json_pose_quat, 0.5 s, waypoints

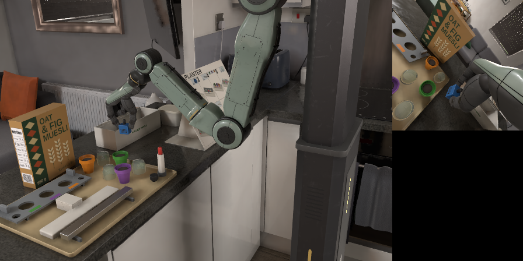R 570 45 147, 4 -16 -99, 97 23 0, 17, tips 19 31 148, 20 80 150, 8 54 75, -14 51 67. Base. Camera -299 975 603, 49 -79 -37, -86 -51 -4
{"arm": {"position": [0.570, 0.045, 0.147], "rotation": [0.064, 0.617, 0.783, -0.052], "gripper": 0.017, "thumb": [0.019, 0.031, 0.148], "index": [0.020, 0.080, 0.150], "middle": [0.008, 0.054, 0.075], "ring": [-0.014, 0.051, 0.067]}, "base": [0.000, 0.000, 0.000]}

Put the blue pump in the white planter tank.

{"arm": {"position": [0.633, -0.012, 0.150], "rotation": [0.047, 0.818, 0.568, -0.070], "gripper": 0.002, "thumb": [0.022, 0.049, 0.143], "index": [0.023, 0.061, 0.145], "middle": [0.008, 0.053, 0.076]}}
